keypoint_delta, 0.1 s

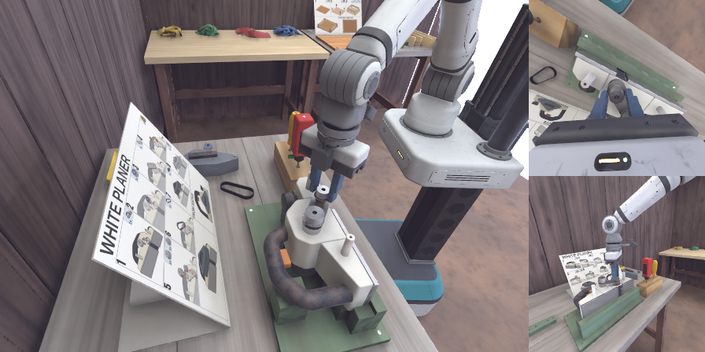R 133 371 419, 0 100 -1, 73 0 -68, 32. Base. Camera 537, 3 63 78, 100 -4 0

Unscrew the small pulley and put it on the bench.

R500499499522500516477500488 B500500500
